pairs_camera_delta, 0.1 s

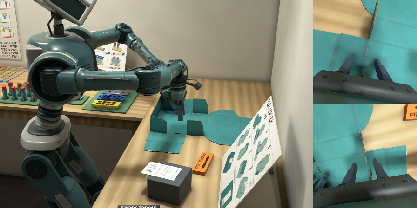R 104 46 1681, 12 92 37, -18 39 -90, 46. L 104 23 1927, 42 87 27, -20 38 -91, 59. Base. Camera 779, 0 -92 -38

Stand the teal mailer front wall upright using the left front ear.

R: position x=+23 y=-7 z=-11 rotation rx=-0.6 ry=+1.0 rz=-2.3 grip=-9 | L: position x=+3 y=+15 z=+9 rotation rx=+0.1 ry=-0.1 rz=+0.0 grip=+1 | base forward=+0 left=+0 turn_left=+0.0
